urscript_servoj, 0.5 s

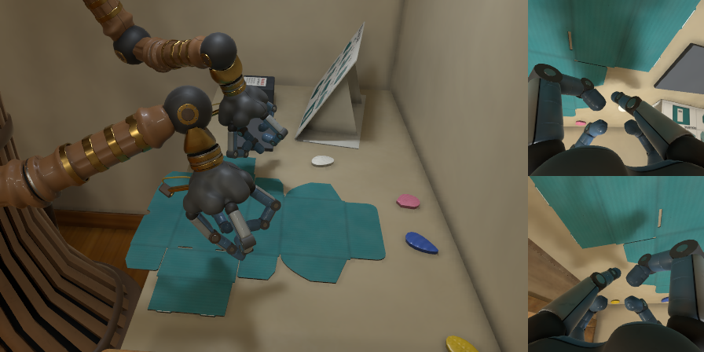R joints 95 16 -100 117 2 -97 -15, 592 -339 81, 32 -19 -93, 88 42 21, 15, tips 0 0 179, 34 0 132, 0 34 132, -34 0 133. L joints 38 28 -83 106 8 -99 12, 636 63 83, 35 12 -93, -77 60 -22, 15, tips 0 0 179, 34 0 132, 0 -34 132, -34 0 132. Torso joints 454. Base. Camera 602 -1043 689, 4 85 -53, 100 -2 3
servoj([1.6601, 0.2729, -1.7521, 2.0439, 0.0293, -1.6887, -0.2649]) # right
rq_move(236) # right
set_thumb([0.000, 0.000, 0.179]) # right
set_index([0.034, 0.000, 0.132]) # right
set_middle([0.000, 0.034, 0.132]) # right
set_ring([-0.034, 0.000, 0.133]) # right
servoj([0.6702, 0.4835, -1.4458, 1.8483, 0.1340, -1.7320, 0.2104]) # left
rq_move(235) # left
set_thumb([0.000, 0.000, 0.179]) # left
set_index([0.034, 0.000, 0.132]) # left
set_middle([0.000, -0.034, 0.132]) # left
set_ring([-0.034, 0.000, 0.132]) # left
set_torso([0.454])
set_base([0.000, 0.000, 0.0000])

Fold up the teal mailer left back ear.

servoj([1.6464, 0.4008, -1.8719, 1.9455, 0.0976, -1.5534, -0.1006]) # right
rq_move(235) # right
set_thumb([0.000, -0.001, 0.179]) # right
set_ring([-0.034, 0.000, 0.132]) # right
servoj([0.7161, 0.4411, -1.5010, 1.7576, 0.0932, -1.6173, 0.2015]) # left
set_base([0.000, 0.000, -0.0003])
